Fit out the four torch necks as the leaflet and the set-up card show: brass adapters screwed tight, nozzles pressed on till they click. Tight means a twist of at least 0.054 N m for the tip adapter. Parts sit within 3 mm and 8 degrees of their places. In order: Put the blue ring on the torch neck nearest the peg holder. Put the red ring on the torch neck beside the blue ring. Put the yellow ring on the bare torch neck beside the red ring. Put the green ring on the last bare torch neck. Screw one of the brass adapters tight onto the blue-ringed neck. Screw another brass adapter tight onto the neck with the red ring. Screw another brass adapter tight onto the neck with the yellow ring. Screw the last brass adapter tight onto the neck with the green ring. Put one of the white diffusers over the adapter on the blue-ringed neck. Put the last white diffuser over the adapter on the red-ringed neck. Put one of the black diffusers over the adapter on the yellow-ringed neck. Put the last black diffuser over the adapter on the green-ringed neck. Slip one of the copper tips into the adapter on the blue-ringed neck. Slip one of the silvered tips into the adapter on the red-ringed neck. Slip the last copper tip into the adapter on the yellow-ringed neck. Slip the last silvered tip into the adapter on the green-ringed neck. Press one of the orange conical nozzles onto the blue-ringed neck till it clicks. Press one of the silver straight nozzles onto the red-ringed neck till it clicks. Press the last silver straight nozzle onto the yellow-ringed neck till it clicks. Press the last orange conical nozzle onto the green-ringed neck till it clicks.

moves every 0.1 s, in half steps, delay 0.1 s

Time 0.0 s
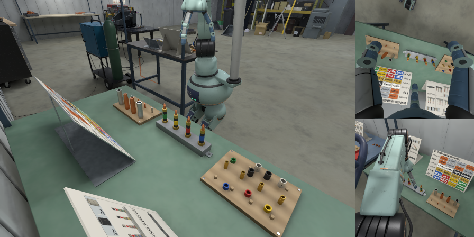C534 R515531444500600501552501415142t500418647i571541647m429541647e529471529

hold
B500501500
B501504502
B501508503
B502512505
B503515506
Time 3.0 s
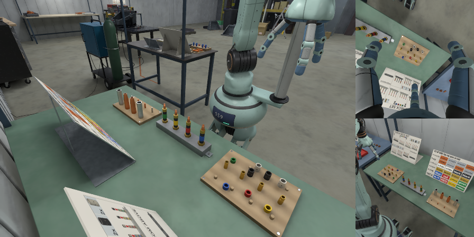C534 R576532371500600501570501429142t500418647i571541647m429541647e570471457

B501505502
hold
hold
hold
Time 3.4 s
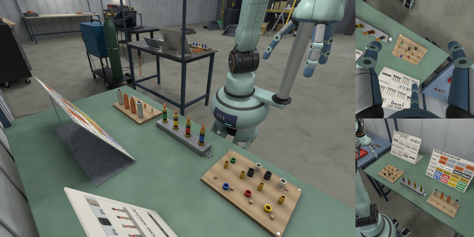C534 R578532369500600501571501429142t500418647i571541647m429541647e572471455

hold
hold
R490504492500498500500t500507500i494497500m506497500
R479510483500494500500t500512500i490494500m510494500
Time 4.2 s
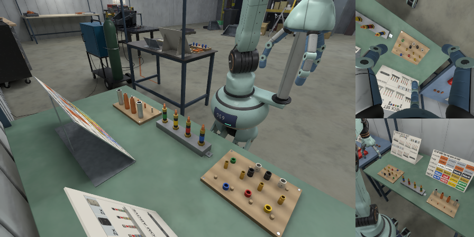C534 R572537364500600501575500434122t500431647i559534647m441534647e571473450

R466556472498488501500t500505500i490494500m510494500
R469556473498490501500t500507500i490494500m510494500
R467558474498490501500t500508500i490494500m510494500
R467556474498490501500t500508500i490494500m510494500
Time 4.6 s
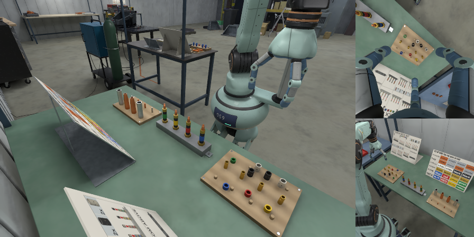C534 R564550358500600501580500440099t500438647i548528647m452528647e570475443

R467556474498490501500t500508500i490494500m510494500
R470556475500488500500t500508500i490494500m510494500
R470558475500488500500t500509500i489494500m511494500
R470560475498490501500t500510500i489494500m511494500
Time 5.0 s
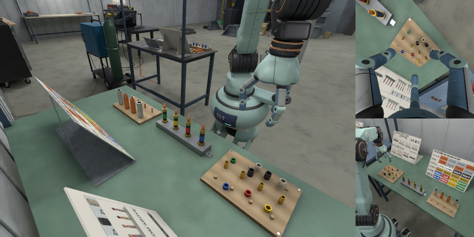C534 R557562352501600501585500447075t500448647i537521647m463521647e567479435

R470558475498490501500t500512500i489494500m511494500
R468560476498488501500t500512500i489494500m511494500
R470560477498488501500t500512500i495497500m505497500
R471560476498490501500t500512500i495497500m505497500
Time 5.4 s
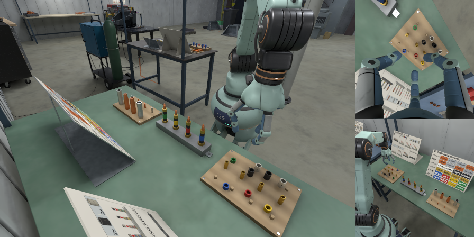C534 R551576347500600500589500455048t500461647i524514647m476514647e564484427

R472558478500490500500t500513500i497498500m503498500
R472560478500490500500t500503499i495497498m505497498
R472564478498490501500t500512495i482489491m518489491
R472562478498488501500t500505499i494497498m506497498
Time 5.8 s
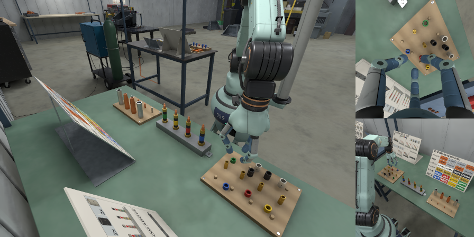C534 R544589342501600501593500462031t500475647i519511647m481511647e561491419

R477564482498488501500t500514495i486492493m514492493
R481562484498490501500t500498503i509505505m491505505
R488550489i509505504m491505504
R495536496500496500500
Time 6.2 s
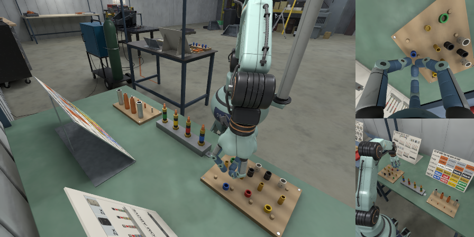C534 R539603337500600500596500470006t500485643i508505642m492505642e557499411

R500518500t500498501
hold
hold
R500500500
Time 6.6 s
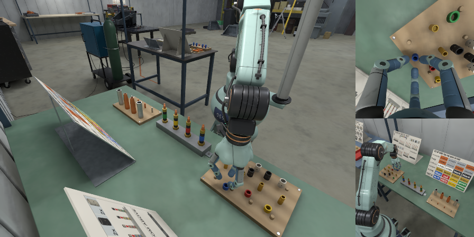C534 R538608337500600500596500472026t500479647i518510646m482510646e556501409

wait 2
R502514496
R503526493
R502532496
R502532499t500505500i496498500m504498500
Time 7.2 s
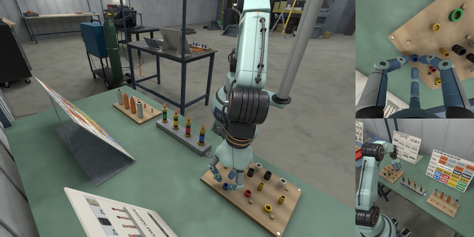C534 R539611336500600500596500472026t500479647i518511646m482511646e556503408

R500520500
R500508500t500505500i496497500m504498500
Rt500505500i496497500m504497500
Rt500505500i496497500m504497500
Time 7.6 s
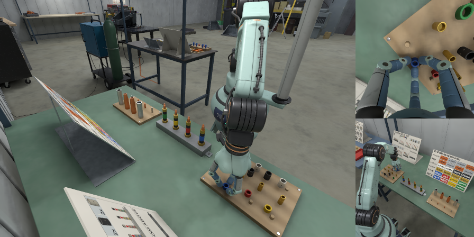C534 R539615336500600500596500472018t500483647i515509647m485509647e556505406

Rt500501499i499499499m501499499
Rt500505497i493496496m507496496
R500498500t500510494i487493492m513493492
R500478500500502500500t500513493i483491490m516491490
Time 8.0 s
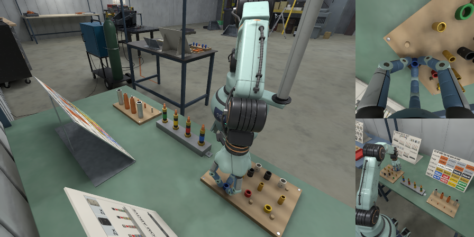C534 R539615336500600500596500472015t500485646i514508646m486508646e556505406

R500456503500504500500i484491491
R494442516500518500500
R490440534500530500500
R485442545500536500500t500511495
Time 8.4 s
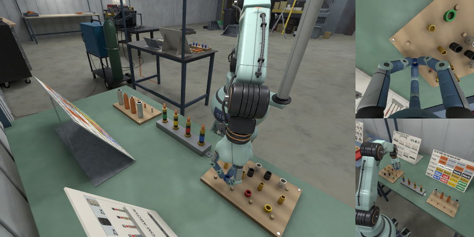C534 R538606338500600500593500463013t500486646i513507646m487507646e557501410

R482450551500538500500
R481454557500538500500
R481456560502536499500
R481460560502536499500
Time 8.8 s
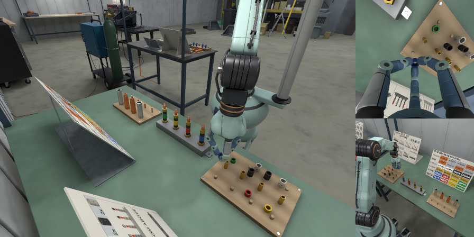C534 R534595350500600499579500438013t500486646i513507646m487507646e557490421

R479462561502538499500
R480462563502538499500
R480466563503536500500
R478468567503536500500
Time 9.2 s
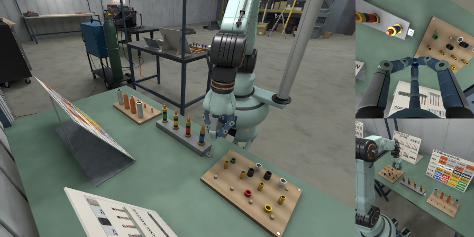C534 R530586364500600499558499418013t500486646i513507646m487507646e558482433

R479474564500536500500
R479486564500536500500
R481500557502532499500
R488514535502520499500
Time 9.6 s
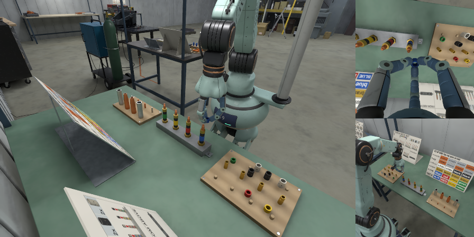C534 R525582378500600499534499406013t500486646i513507646m487507646e560476445

R495522511501510502500
R498518501
R500508500
hold
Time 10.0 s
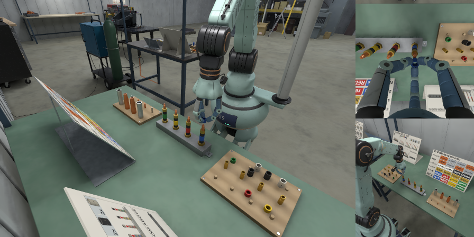C534 R524585381500600500526500404013t500486646i513507646m487507646e560476446

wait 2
R500502500
R501506502
R501508502
R501510502
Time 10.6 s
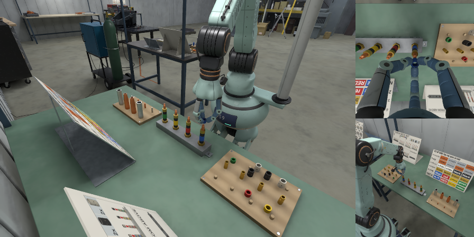C534 R524586381500600500527500404013t500486646i513507646m487507646e559476446

R501510502
R500510500
R500512500
R500512500
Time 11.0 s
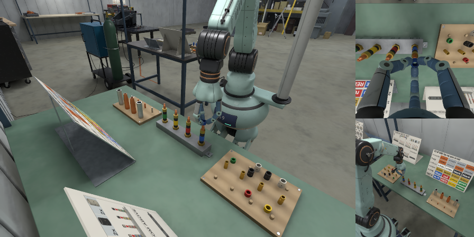C534 R525588381500600500527500404013t500486646i513507646m487507646e559477445

R500512500
R500512500
R500510500i484493491m516493491
R500510500
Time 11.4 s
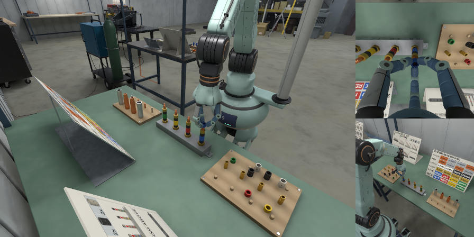C534 R525591381500600500527500404013t500486646i513507646m487507646e558477443

R500510500
R500510500
R500510500
R500512500
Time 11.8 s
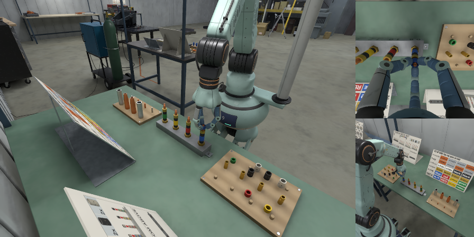C534 R525593381500600500527500404013t500486646i513508646m487508646e558478442

R500510500
hold
R500500500
hold
hold
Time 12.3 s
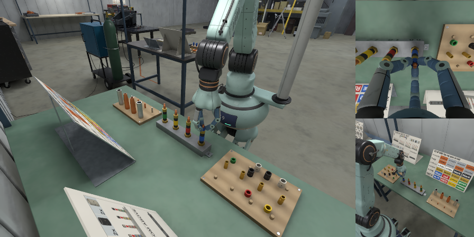C534 R524594381500600500527500404013t500486646i512508646m487508646e557478442

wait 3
Rt500507497i490495495m509495495
R500500500t500501499i498499499m502499499
Rt500498500i501501500m499501500
Rt500496500i503502500m497502500
Rt500496500i504502500m497502500
hold
Rt500497500
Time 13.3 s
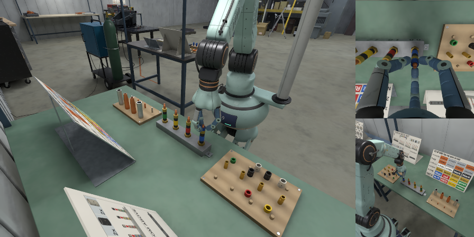C534 R524594381500600500527500404021t500482646i516510646m484510646e557478442

Rm499501500
Ri501500500m499500500
Rm499500500
Rt500499500
hold
Rm499500500
R500490500
R500468500
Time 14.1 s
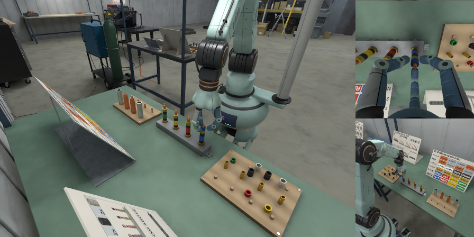C534 R524594381500600500527500404026t500479646i518510646m482510646e557478442

R503454493
R513452476500502500500
R527468454502504499500
R542492427500506497500i501501500
